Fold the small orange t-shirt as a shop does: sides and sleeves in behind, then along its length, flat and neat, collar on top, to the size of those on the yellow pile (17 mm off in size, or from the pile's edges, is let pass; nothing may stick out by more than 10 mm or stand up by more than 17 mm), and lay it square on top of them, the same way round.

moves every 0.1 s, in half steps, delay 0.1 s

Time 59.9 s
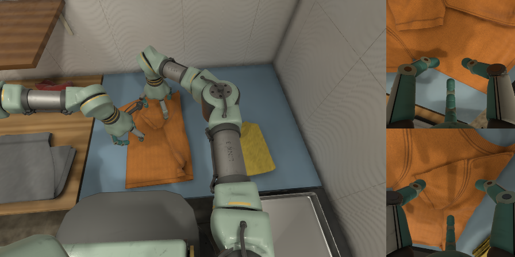C558 R469667376498600501600502497099t500442647i550529647m450529647e521599327 L447664339516599507593487465047t500532646i528484647m473484647e374585312

R508502496499478497500 L489510528491486520500
R508502496499480497500 L490510526492486518500
R507504498499482497500 L493510523493488517500
R505504497501486498500 L493508521493490515500
R503504497501490498500 L496508511497494510500
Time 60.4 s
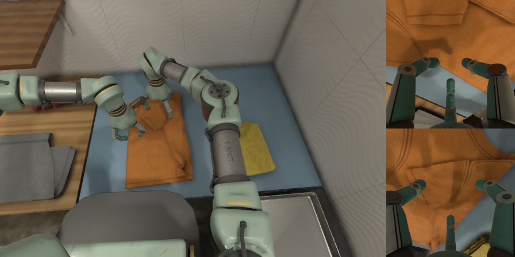C558 R470668376500600500599500511099t500442647i550529647m450529647e520599327 L444666345502600501597498474047t500532646i528484647m473484647e383584316

R503506497 L498510506
R501510496500498500500 L498514499
R501512496 L501518498
R501516496 L501520498
R501516498 L501522498
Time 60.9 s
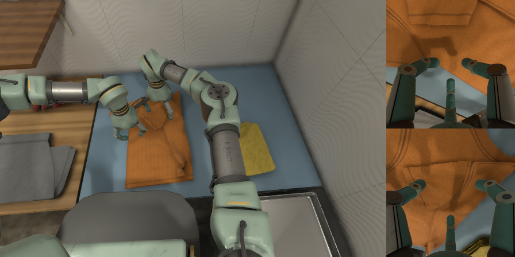C558 R470670376500600500599500513099t500442647i550529647m450529647e520601326 L444670346500600501597500475047t500532646i528484647m473484647e385586316

R501518498 L501522498
R501516498 L501522498
R501516496 L501522498
R501514496 L501520498
R501514496 L501518498
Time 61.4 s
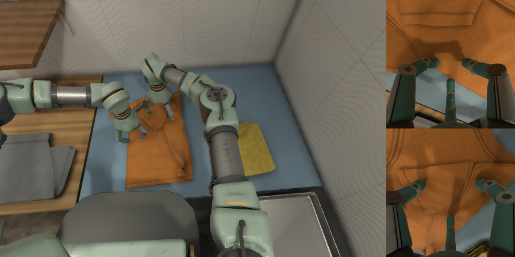C558 R470674376500600500599500513099t500442647i550529647m450529647e520603326 L444675346500600501597500475047t500532646i528484647m473484647e385589317

R501510496 L501514498
R501506496
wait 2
R503498499
R506498500 Lm499499500
R508498501m499500500
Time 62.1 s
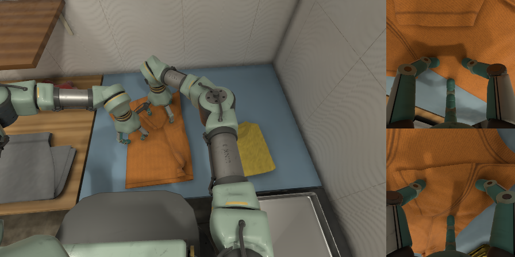C558 R470676376500600500599500513099t500442647i550529647m450529647e519604326 L444677346500600501597500475047t500532646i528484646m473485647e385591317

R512498502500498500500i501500499
R512498502
R514498502
R515498500m500501500 Lt500501501
R515498500500498500500
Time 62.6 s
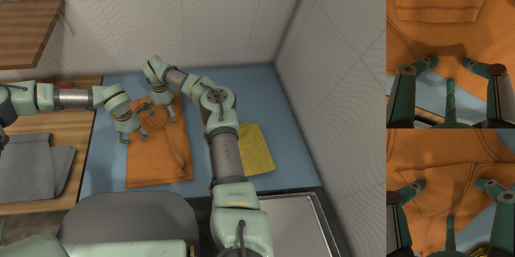C558 R472676377500600500599500514100t500442647i550529646m449528647e520604326 L444677346500600501597500475047t500532646i528484646m472484646e385591317

R515498500
R514496502m500502499
R514496502i500501501
R514496502
R510498501500498500500
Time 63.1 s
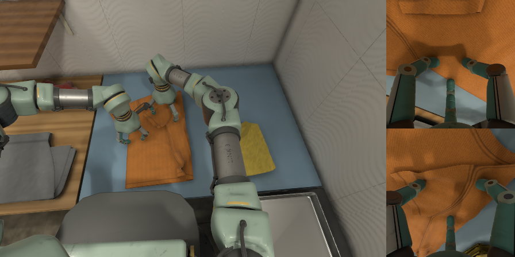C558 R475676378500600500599500515101t500442647i551529646m450530646e522604326 L444677346500600501597500475048t500532647i528484646m472484646e385591317

R508498501m500500501
Rm500499501 Lt500501500m499499501
R503498497
hold
hold
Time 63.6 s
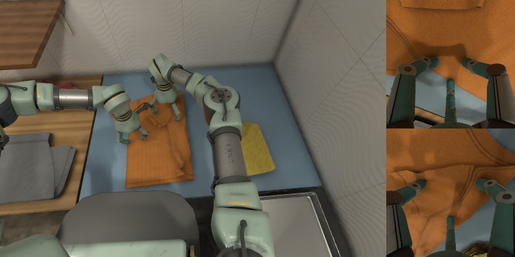C558 R476676379500600500599500516100t500442647i550529647m449529647e522604326 L444677346500600501597500475048t500532647i528484646m472484647e385591317

hold
R504498499i500500499 Li501499501m499499500
R506498500
R508498501m501500500
R511498499502498501500
R512498502
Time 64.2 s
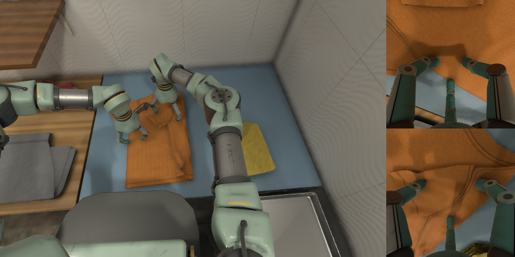C558 R477676379500600500599500516100t500442647i550529646m450529647e523604326 L444677346500600501597500475048t500532647i528484647m472484647e385591317

R514498502500496500500 Li500499500
R514496502
R516498503i501501501
R514498502500498500500m500501500 Lt500501500
R516498503
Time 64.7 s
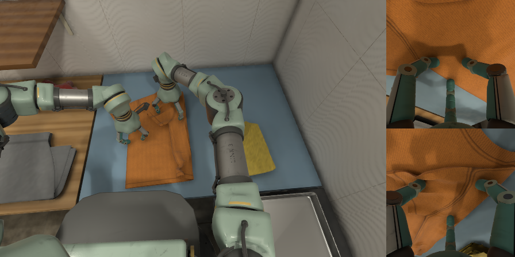C558 R480676380500600500598500518100t500442647i551529647m450529647e524604326 L444677346500600501597500475048t500532647i528484647m472484647e385591317

R514498502502498501500
R514498502502498501500
R514498502
R512498502500498500500 Lm500501500
R511498499500498500500m500501500
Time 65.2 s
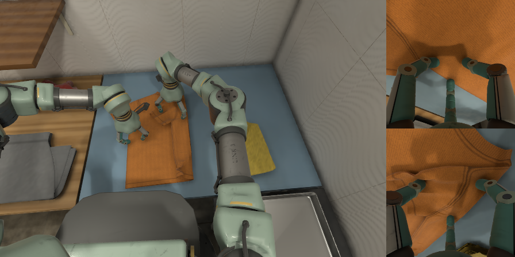C558 R483676381500600500598500519100t500442647i551529647m450529647e526604326 L444677346500600501597500475049t500532647i528484647m472484647e385591317

R509498499
R507498498500498500500
hold
Rm500502500
Ri500500499 Lm501500500
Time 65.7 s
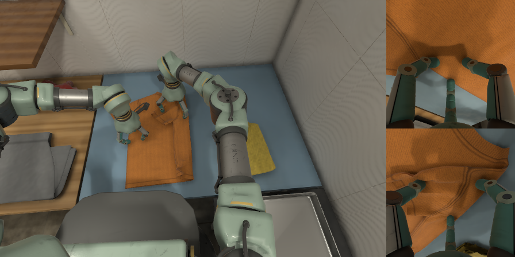C558 R484676381500600500598500520100t500442647i550529646m450530647e526604326 L444677346500600501597500475048t500532647i528484647m473484647e385591317

Lt500499500i501499500
Ri500500499 Lt500499500
hold
hold
Ri500500501
Rm500500499 Lt500501500
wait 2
Li501500500m499500500
Rm500500501 Li501500500
Li501500500
Li500499500
R501490496
R501482496 Lm500499500
R502474494
R502470494
R502470494
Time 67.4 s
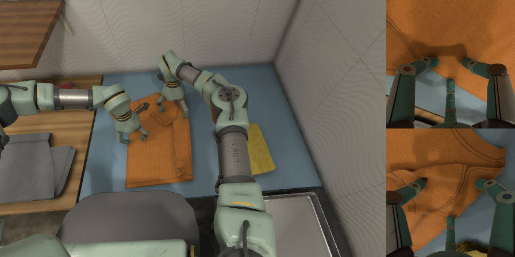C558 R484674381500600500598500520100t500442647i550529647m450529647e528602326 L444677346500600501597500475048t500532646i528484646m473484646e385591317

R502470494t500503500i498499500m502499500e500496500
R503472490t500511500i491495500m509494500e507496498 Lm499500500
R506476487499502502500t500512500i490494500m510494500
R510476482499502504500i490494500m510494500 Lt500500501i499500501
R514476481i496498500m504498500
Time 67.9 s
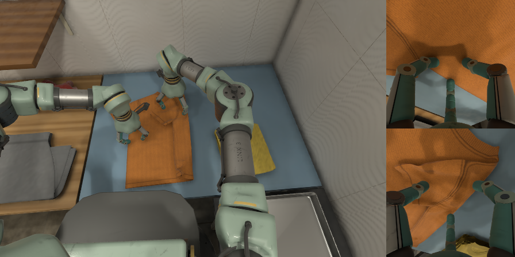C558 R484668380500600500598500520081t500452647i542524647m458525647e531600326 L444677346500600501597500475048t500532646i528484646m472484646e385590317

R514476475499502504500t500504500i496498500m504498500
R515476473501502504500t500505499i494496499m506496499
R515474467500502506500t500501500i498499500m501499500
R516474463500504506500t500501500m501500500
R518474457498504506500i501501500 Lt500500499
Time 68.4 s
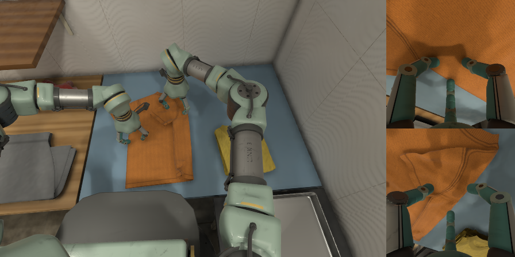C558 R487664375496600500598504518069t500457646i536521647m463521646e540597325 L444677346500600501597500475048t500532647i527484647m472484646e385590317

R518476451498504506500 Lm501500500
R519478445498502508500
R519480439498502508500
R519482435498504508500
R519484428498504506500 Li500500499
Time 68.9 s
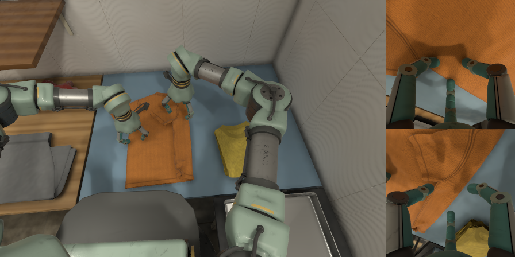C558 R491660365491600499598509516069t500457646i537522647m463522647e553596322 L444677346500600501597500475047t500532646i527484647m473484646e385590317

R518488424498504506500
R519490420498504508500
R518492418498504508500
R518494416498504508500 Lm499500500
R517496413498502506500
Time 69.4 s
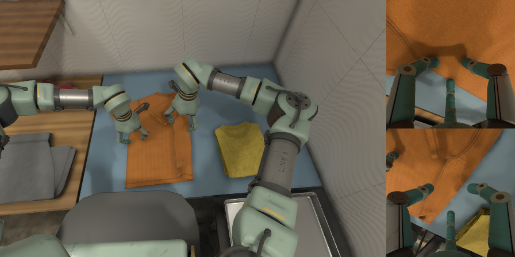C558 R495658350486599499598514513069t500457646i537522647m463522647e566598316 L444677346500600501597500475047t500532646i528484646m473484646e385591317

R517498413498502506500 Lt500501501
R515500412498502506500 Li500500501
R513502414498502506500 Lm500500501
R511504418498502506500
R510504421499502504500
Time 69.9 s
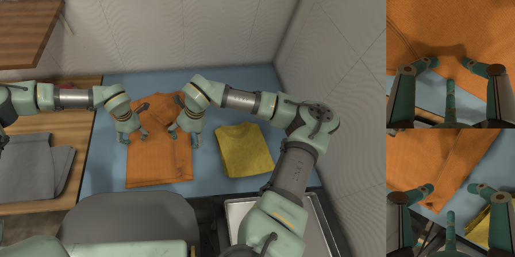C558 R498658332482598498598518511069t500457646i537522647m463522647e576601309 L444677346500600501597500475048t500532647i528484647m472484647e385591317

R510504428499502504500 Li501500500
R509504433499502504500
R507504452 Lm500500499
hold
hold
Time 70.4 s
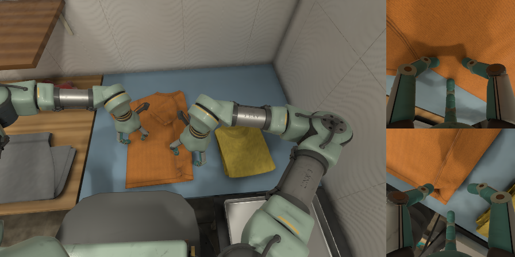C558 R500659319479598498597521510069t500457646i537522647m463522647e581603305 L444677346500600501597500475048t500532647i528484647m473484647e385591317

hold
hold
Lt500501500
hold
R496498499
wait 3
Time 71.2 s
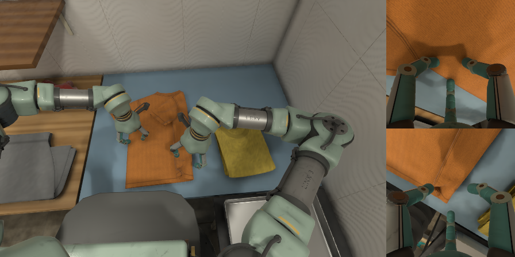C558 R500659319479598498597521510069t500457646i537522647m463522647e581603305 L444677346500600501597500475048t500532647i528484647m473484646e385591317

R494500494502496501500
R487502489504490501500
R480504483504484501500 Li500499500
R477506480504480501500
R477506480506478502500
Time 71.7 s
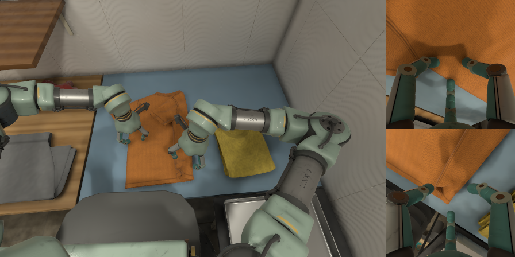C558 R498660317479598498596521517069t500457646i537522647m463522647e579604307 L444677346500600501597500475048t500532647i528484647m473484646e385591317

R477508480505476504500
R477510480505476504500
R478512478505474504500
R479514481508472502500
R480516483508472502500
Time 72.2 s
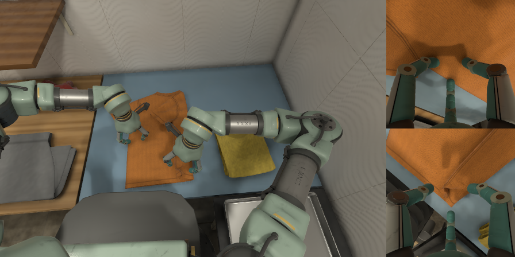C558 R493663313477597498591522535069t500457646i537522647m463522647e576605308 L444677346500600501597500475048t500532647i528484646m473484646e385591317

R482516484508472502500
R485516487508472502500
R487516488507472504500
R490516491505474504500 Li500500501
R492518491505476504500
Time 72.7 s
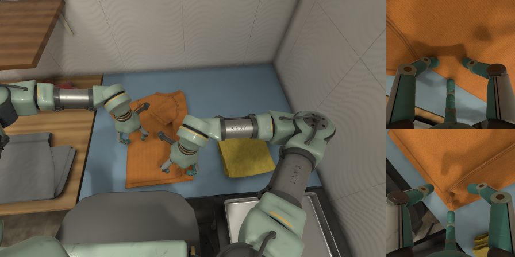C558 R490667311475597498582522553069t500457646i537522647m463522647e575607309 L444677346500600501597500475048t500532647i528484647m473484646e385591317

R495516494506478502500 Lt500500499
R497514497506480502500
R497510497504484501500
R494508498502490501500 Lt500500501i501500500
R489504496 Lt500500501
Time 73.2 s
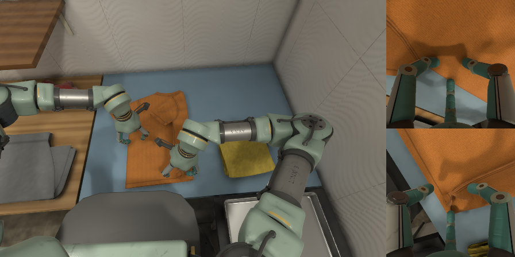C558 R490670310474597498574521564069t500457646i537522647m463522647e574609309 L444677346500600501597500475048t500532646i527484647m473484646e385591317

R484500497
R480498496
R478498495
R477498495
R473498493
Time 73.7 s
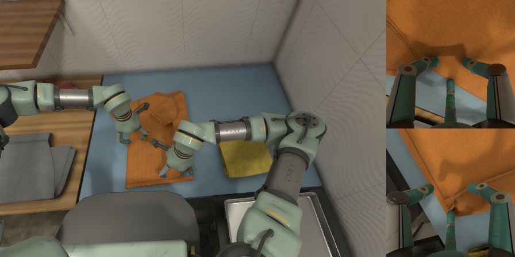C558 R486670310474597497573521565069t500457646i537522647m463522647e571610311 L444677346500600501597500475048t500532647i528484647m473484646e385591317

R473496493 Li501499500
R471494493
R471492491
R471490491
R471488491
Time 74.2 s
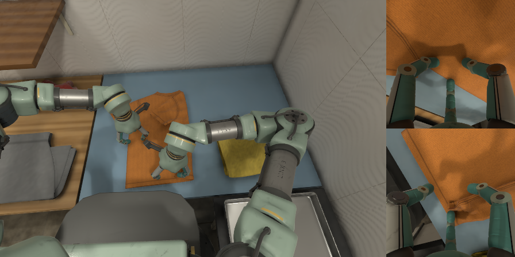C558 R480670308474597497573521565069t500457646i537522647m463522647e565610315 L444677346500600501597500475048t500532647i528484647m473484646e385591317

R473486492
R475484492
R477482493
R478480495
R480480496
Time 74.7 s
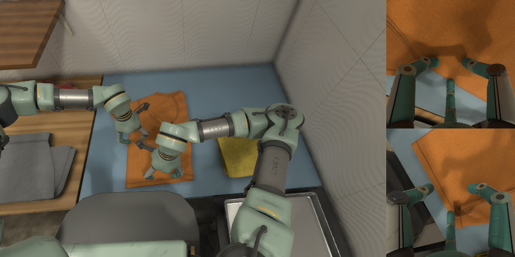C558 R475667307474597498573521565069t500457646i537522647m463522647e560609318 L444677346500600501597500475048t500532647i528484647m473484646e385591317

R484480499
R485480500
R489478501
R491480501
R492482499
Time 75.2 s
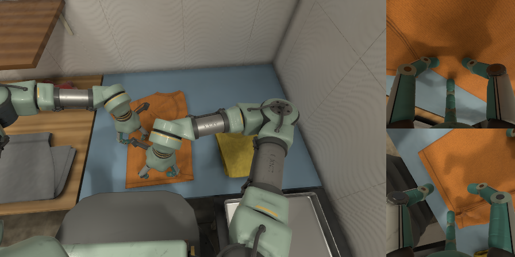C558 R473663308474597498573521564069t500457646i537522647m463522647e557607319 L444677346500600501597500475048t500532647i528484647m473484646e385591317

R494488500
R496492499
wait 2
Li501500500
Li501500500
R497498497501502498500t500508500i493496500m507495500 L499496497t500497499i496502499m503502499
R490498497501506498500t500512500i490494500m510494500 L498488499t500490497i488507496m511507496
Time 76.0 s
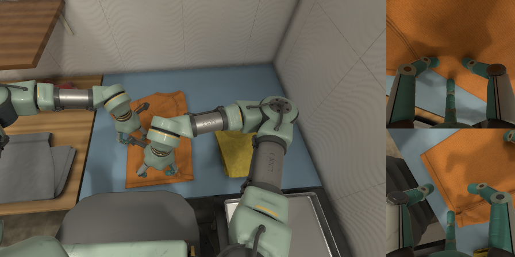C558 R472662308474597497573521565069t500457646i537521647m463522647e556606320 L444677346500600501597500475048t500532647i528484646m473484646e385591317

R481500494499510496500t500512500i490494500m510494500 L498480499t500484494i480511491m519511492
R475502494498516493500t500504499i494497499m506497499 L496474501t500484494i481511491m519511492
R471502493499518491500t500513496i483490494m517490494 L496472499t500507503i508495504m493496504
R468502494499520491500t500503499i496497499m504497499 L496472501m486492507
R466502494499522491500t500510498i489493496m511493496 L495476503
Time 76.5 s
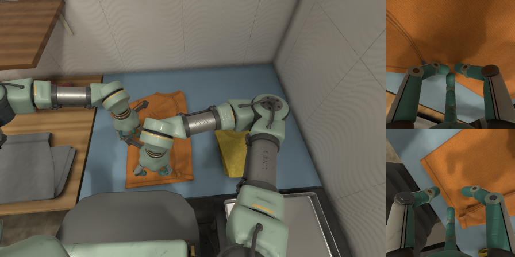C558 R468662307478598499580519558033t500474645i521512644m480512644e548606322 L443673346500600501597500475021t500522644i515491643m485492643e384588316

R472502495498516493500t500495502i507504503m493504503 L495484503
R485500495499510496500t500495502 Lt500501500
hold
Ri503502501
hold
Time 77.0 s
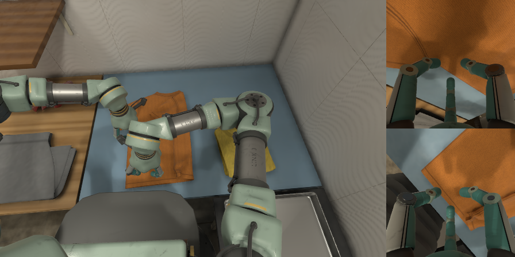C558 R464663307482598500585516550042t500471646i525514646m475514646e542606324 L443671347500600501597500475043t500530647i526485647m475486647e384587316

hold
L501496498
R501496498e502504501 Le502506501
Re501506503 Le500510500
R501496498e501510503 Le499514497
Re499512502 Le499514497
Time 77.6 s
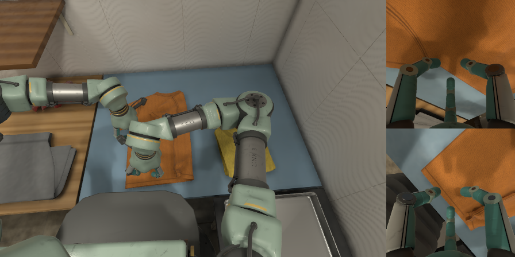C558 R464663307482598500585516550042t500471646i525514646m475515646e542606324 L443671347500600501597500475043t500529646i526485647m475486647e384588316

Re499512502 Le499514496
Re499514502 Le499518496
Re499518502 Le498520493
Re499520502 Le500522494
Re499518502 Le500522494
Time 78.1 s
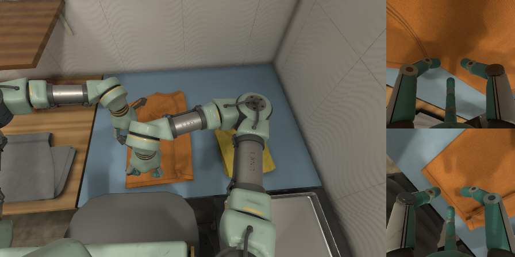C558 R464663307482598500585516550043t500471646i525514646m475515646e542609325 L443671347500600501597500475043t500529646i526485647m475486647e383591315

Re500516500 Le500522494
Re500516500 Le500522494
Re500516500 Le501520496
R501500498e500514500 Le501518496
Re500512500 L499498497e503514497
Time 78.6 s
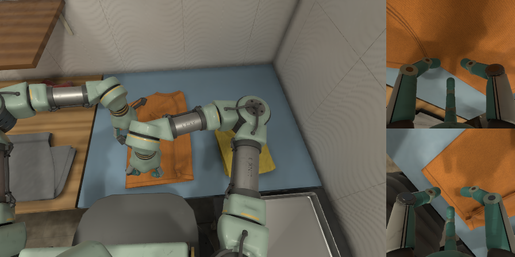C558 R464663307482598500585516550043t500471646i525514646m475515646e541612325 L443671347500600501597500475043t500529646i526485647m475486647e383594313

hold
hold
L501498498
hold
hold
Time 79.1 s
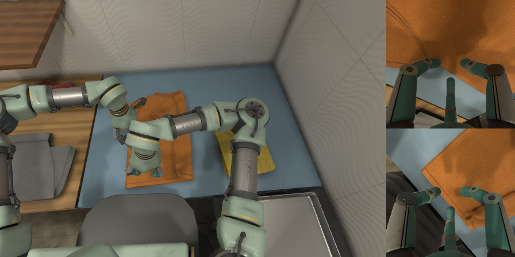C558 R464663307482598500585516550043t500471646i525514646m475515646e541613325 L443671347500600501597500475043t500529646i526485647m475486647e383595313

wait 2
Le496526505
Le487550507
Le486574510
Le490584512
Le491582508
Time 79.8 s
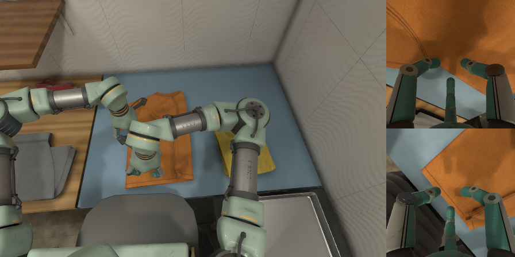C558 R464663307482598500585516550043t500471646i525514646m475515646e541613325 L443671347500600501597500475043t500530646i526485647m475485647e380604314

Le498580508
Le502580507
Re500500500 Le506576506
Le508576502
Le513558504
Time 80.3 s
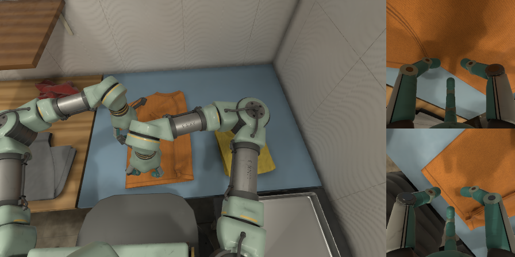C558 R464663307482598500585516550043t500471646i525514646m475515646e541613325 L443671347500600501597500475043t500530646i526485647m475485647e380620315

hold
hold
hold
hold
hold
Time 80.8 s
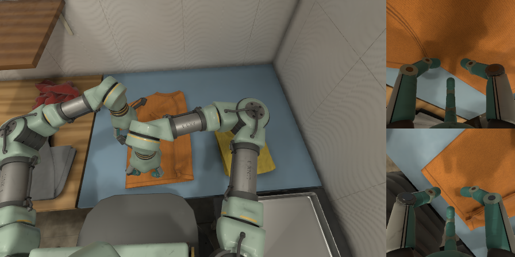C558 R464663307482598500585516550043t500471646i525515646m475515646e541614325 L443671347500600501597500475043t500530646i526485647m475485647e381624315

R495500496501504498500 L493498502
R489502496499506497500 L487498508500502500500
R480506496499510496500 L477498514500504500500
R477506495499512496500 L474500517
R473508493500514494500 L469500519500506500500
R471508493500516494500 L467498523500506500500
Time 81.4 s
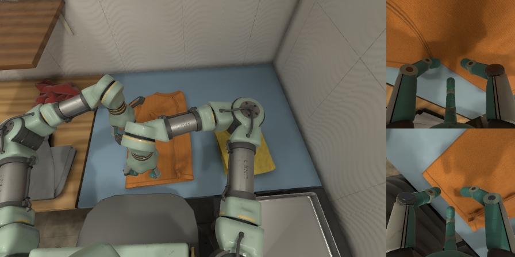C558 R461664306484599500588514545043t500471646i525515646m475515646e536614326 L439671349500600501596500473043t500530646i526485647m475485647e379624314

R468510494498516493500 L465498525500506500500
R466510494498516493500 L464498526500506500500
R466512494498518493500 L462500526500506500500
R466512494498518493500 L460500527500508500500
R466512494498518493500 L460498527500508500500
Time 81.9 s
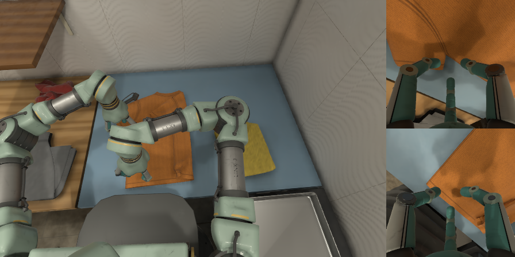C558 R454666305489599501593510534043t500471646i525515646m475515646e525614327 L432671355500600500595500469043t500530646i526485647m475485647e375622313

R466510494499518491500 L460498527
R466510494501518492500 L461498530502506501500
R466510494501518492500 L462498528502506501500
R466510494500518494500 L462498526499508502500
R471510493498516493500 L465498525499506502500
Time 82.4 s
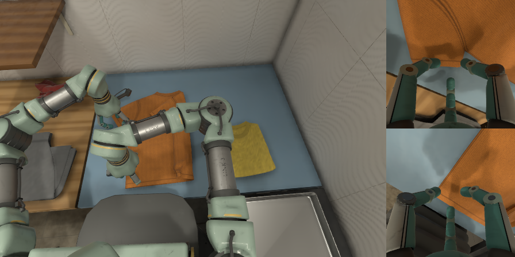C558 R447669304495600501597505522043t500471646i525515646m475515646e515614326 L423672361500600500593500464043t500530646i526485647m475485647e373620312

R473510493497516495500 L469498524500506500500
R475508494499514496500 L472498521
R478506495499512496500 L476498517500504500500
R480504496499510496500 L479498514500504500500
R489502496 L487498508
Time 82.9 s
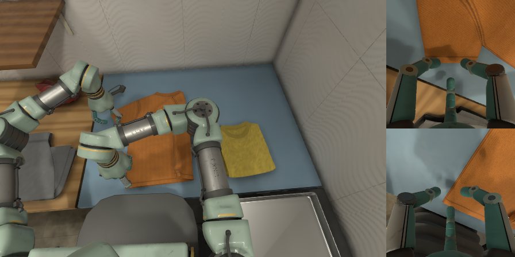C558 R442671303499600500599501512043t500471646i525514646m475515646e507615325 L417672366500600500592499461043t500530646i526485647m475485647e372619311

hold
L500496500
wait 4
R503498499
R504498499
hold
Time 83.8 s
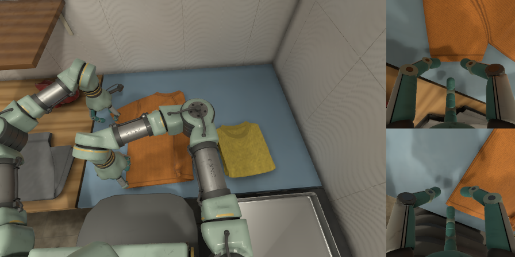C558 R440672303500600500600500510043t500471646i525514646m475515646e506615325 L415672367501600500592499460043t500530646i526485647m475485647e372619311

hold
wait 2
R503500497 L501500498
R503504497 L503504499
R503510497 L503508499e508516502
R503512499 L503512499
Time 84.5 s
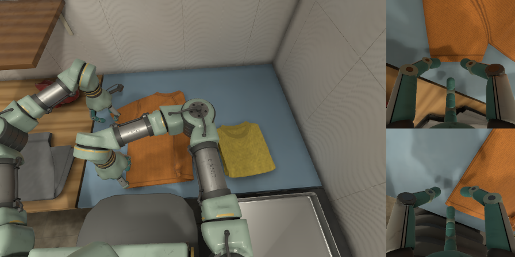C558 R441672303500600500600500510043t500471646i525515646m475515646e507616325 L415672367501600500592499460043t500530646i526485647m475485647e372620311

R503514499 L503512497
R503514499 L503514497
R503514497 L505512497
R503512497 L504514499
R503512497 L504512499
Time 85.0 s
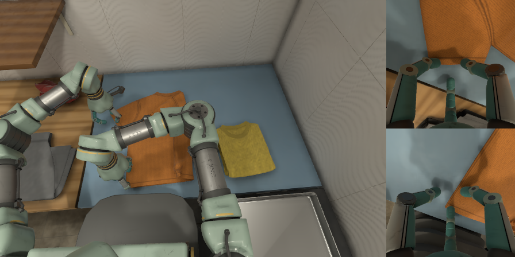C558 R441676303500600500600500510043t500471646i525514646m475515646e507618325 L416676367501600500592499460043t500530646i526485647m475485647e372622311

R503510499 L503510499
hold
hold
L501504498499500502500
Li500501500m501500500
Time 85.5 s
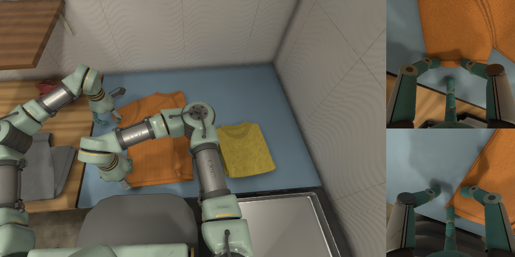C558 R441677303500600500600500510042t500471646i525514646m475514646e507618325 L416677367501600501592500460042t500529646i525485646m475485647e373623311

R503504499t500504499i496498499m504498499 L503504499t500496499i495504498m506503498
Rt500502500i499500500m501500500 Lt500491497i489507496m512507495
Rt500504499i495497499m505497499 Lt500488496i486508494m515509493
Rt500499500i501501501m499501501 Lt500492498i490506497m510506496
Rt500503499i497498499m503498499 Lt500498500i497502500m503502500
